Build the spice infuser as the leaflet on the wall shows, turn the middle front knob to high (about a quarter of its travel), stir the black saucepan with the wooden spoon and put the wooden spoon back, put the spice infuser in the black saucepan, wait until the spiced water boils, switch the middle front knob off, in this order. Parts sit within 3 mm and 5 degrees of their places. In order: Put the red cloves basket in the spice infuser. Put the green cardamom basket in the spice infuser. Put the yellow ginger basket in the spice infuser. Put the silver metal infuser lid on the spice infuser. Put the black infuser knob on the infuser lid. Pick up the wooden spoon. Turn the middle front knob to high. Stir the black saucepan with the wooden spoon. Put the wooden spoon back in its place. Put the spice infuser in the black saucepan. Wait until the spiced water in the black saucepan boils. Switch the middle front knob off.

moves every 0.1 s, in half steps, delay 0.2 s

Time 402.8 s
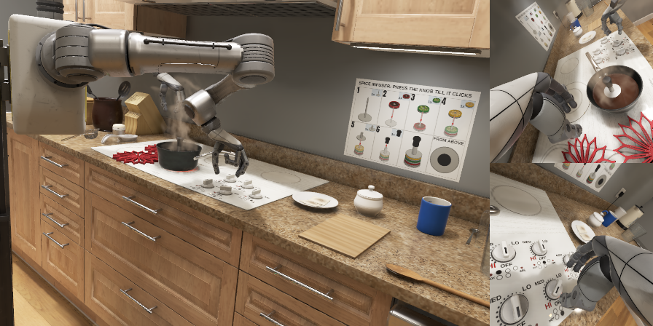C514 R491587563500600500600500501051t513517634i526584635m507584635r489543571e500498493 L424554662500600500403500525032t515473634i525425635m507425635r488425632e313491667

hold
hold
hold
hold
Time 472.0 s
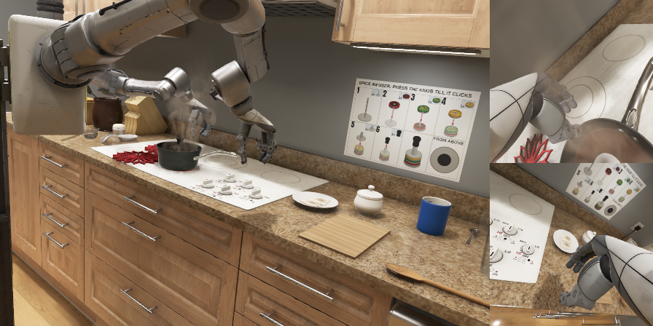C514 R509563519500600500586500551047t513519634i526582636m507583635r489543571e482469430 L458573642500600500423500437032t515473634i525425635m507425635r488425632e360535668

L498500501
hold
L498510501
L496532500
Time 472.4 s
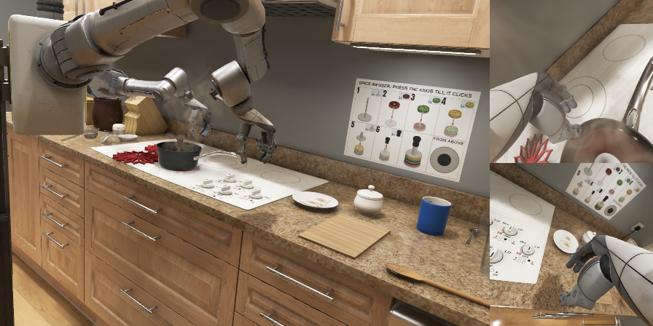C514 R509563519500600500586500551047t513519634i526582636m507583635r489543571e482469430 L458573642500600500423500437032t515473634i525425635m507425635r488425632e359535668

L496548500
L494548502e495522493
L496542501500500500500e496516495
L497540499
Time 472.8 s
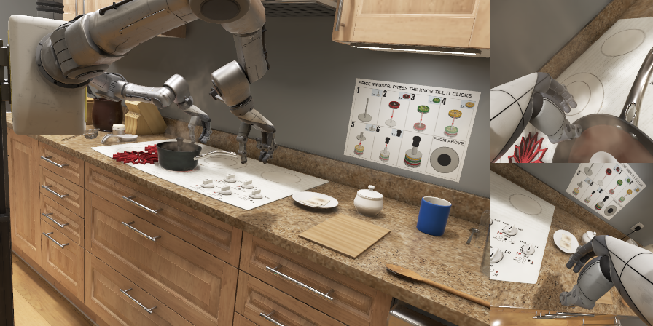C514 R509563519500600500586500551047t513519634i526582636m507583635r489543571e482469430 L458582642500600500423500437032t515473634i525425635m507425635r488425632e358539667

L497530499
hold
hold
hold
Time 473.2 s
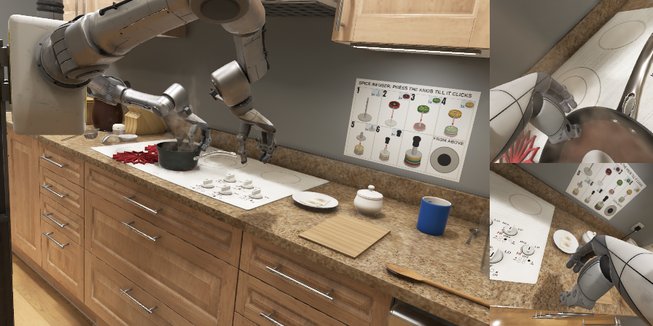C514 R509563519500600500586500551047t513519634i526582636m507583635r489543571e482469430 L457588642500600500423500437032t515473634i525425635m507425635r488425632e357542666

Lt501496500i500503500m500503500r500504500
Lt501495500i500504500m500505500r500506500
Lt501495500i500504500m500505500r500506500
Lt501496500i500504500m500505500r500506500
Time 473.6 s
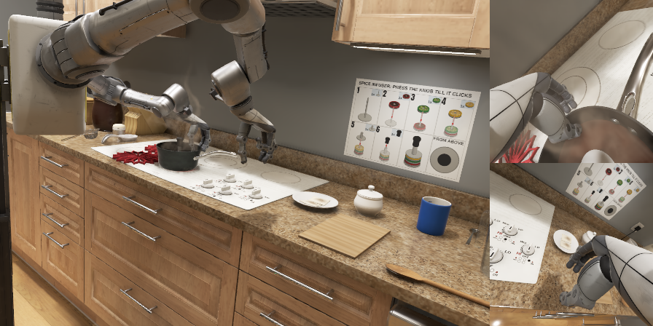C514 R509563519500600500586500551047t513519634i526582636m507583635r489543571e482469430 L457588642500600500423500437026t515470634i525427635m507428635r488428632e357542666

Lt501496500i500504500m500505500r500506500
Lt501496500i500505500m500505500r500506500
Lt501496500i500505500m500505500r500506500
Lt501496500i500505500m500505500r500506500
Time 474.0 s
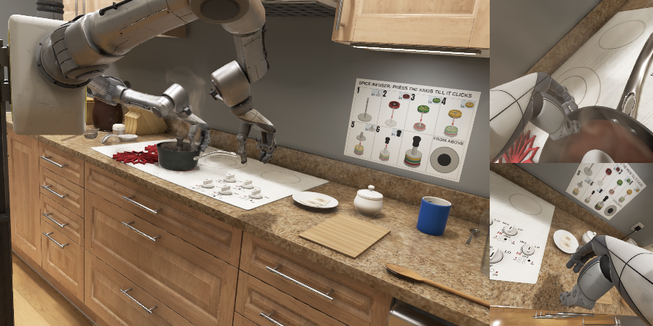C514 R509563519500600500586500551047t513519634i526582636m507583635r489543571e482469430 L457588642500600500423500437015t516465634i525433635m507435635r488436632e357542666

Lt501496500i500505500m500505500r500506499
Lt500501500i500505500m500505500r500505499
Li500505500m500505500r500503500
Li500505500m500504500
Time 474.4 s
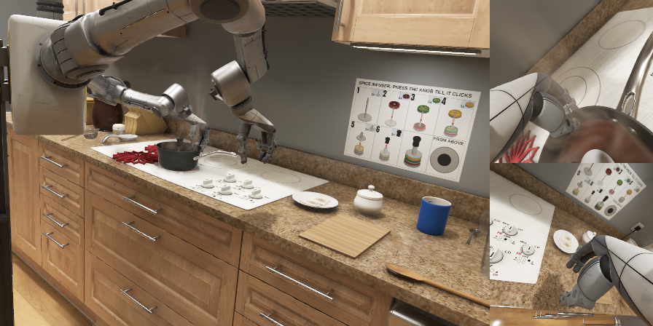C514 R509563519500600500586500551047t513519634i526582636m507583635r489543571e482469430 L457588642500600500423500437007t516463635i525439636m507441635r488443631e357542666

Lt500497500i500501500m500501500
Lt501487497i499505498m499502499
Lt503474491i498511495m499506497r500503500
Lt505463482i497518491m499510494
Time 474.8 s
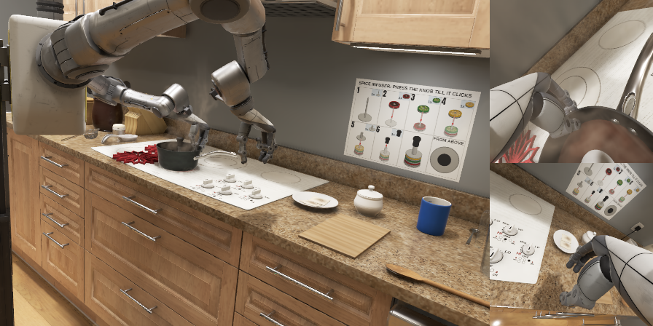C514 R509563519500600500586500551047t513519634i526582636m507583635r489543571e482469430 L457588642500600500423500437002t516462635i524444635m507444635r488445632e357542666

Lt504464481i496519490m499511494
Lt504465482i497520490m499512494r501507497
Lt504466482m500512493
Lt504465482r500506497
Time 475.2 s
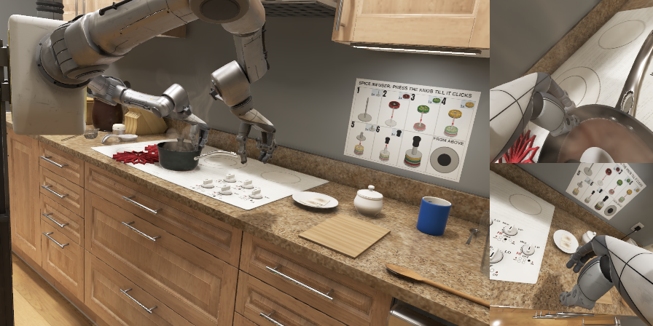C514 R509563519500600500586500551047t513519634i526582636m507583635r489543571e482469430 L457588642500600500423500437000t517458633i525445635m504445635r489447632e357542666

Lt504465482
L499498498t504465482
R497498499 Lt504465482
Lt504465482
